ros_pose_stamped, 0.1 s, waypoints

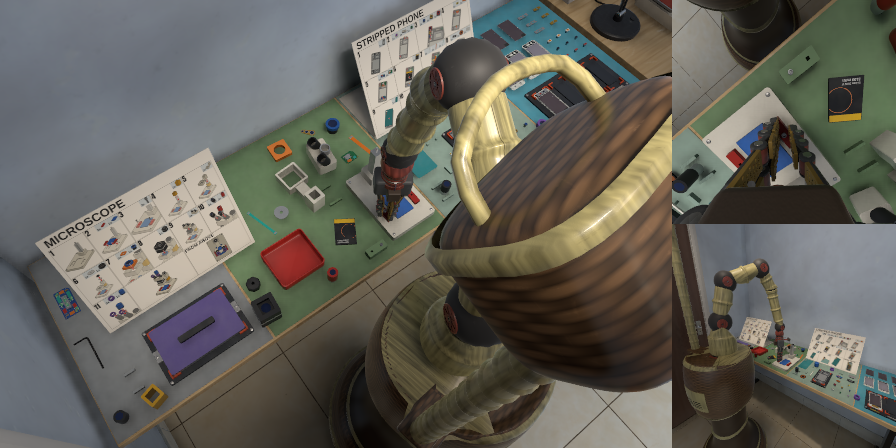R 385 -213 849, 0 0 -100, 72 70 0, 14. Base. Camera 42 404 2092, 29 -35 -89, -73 -68 3
pose: {position: {x: 0.3848, y: -0.2127, z: 0.8494}, orientation: {x: 0.390, y: 0.921, z: 0.002, w: 0.000}}
gripper: {position: 0.0144}
base: {forward: 0.0000, left: 0.0000, turn_left: 0.000}

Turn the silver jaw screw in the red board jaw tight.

pose: {position: {x: 0.3853, y: -0.2127, z: 0.8493}, orientation: {x: 0.394, y: 0.919, z: 0.001, w: -0.001}}
gripper: {position: 0.0004}
base: {forward: 0.0003, left: 0.0010, turn_left: 0.000}
